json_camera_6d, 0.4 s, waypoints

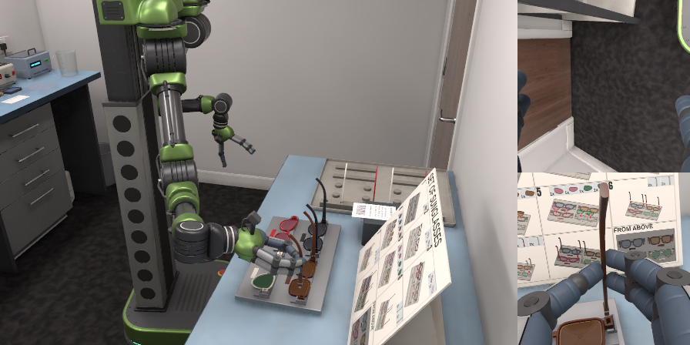R 84 193 1028, 91 32 -26, -37 39 -84, 0, tips 0 -8 145, 12 8 146, -12 8 147. L -89 -64 2006, 51 84 19, -80 38 47, 126, tips 0 75 145, 12 -74 147, -12 -74 147. Base. Camera 1652, -2 -90 -44
{"right": {"position": [0.084, 0.193, 1.028], "rotation": [0.172, -0.864, -0.474, -0.373, 0.388, -0.843], "gripper": 0.000, "thumb": [0.000, -0.008, 0.145], "index": [0.012, 0.008, 0.146], "middle": [-0.012, 0.008, 0.147]}, "left": {"position": [-0.089, -0.064, 2.006], "rotation": [-0.321, 0.396, -0.861, -0.797, 0.379, 0.471], "gripper": 0.126, "thumb": [0.000, 0.075, 0.145], "index": [0.012, -0.074, 0.147], "middle": [-0.012, -0.074, 0.147]}, "base": [0.000, 0.000, 0.000]}

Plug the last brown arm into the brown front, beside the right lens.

{"right": {"position": [0.087, 0.207, 1.033], "rotation": [0.160, -0.869, -0.468, -0.403, 0.375, -0.835], "gripper": 0.000, "thumb": [0.000, 0.000, 0.141], "index": [0.012, 0.000, 0.143], "middle": [-0.012, -0.001, 0.143]}, "left": {"position": [-0.089, -0.064, 2.007], "rotation": [-0.320, 0.397, -0.860, -0.796, 0.379, 0.472], "gripper": 0.126, "thumb": [0.000, 0.075, 0.145], "index": [0.012, -0.074, 0.147], "middle": [-0.012, -0.074, 0.147]}, "base": [0.000, 0.000, -0.001]}
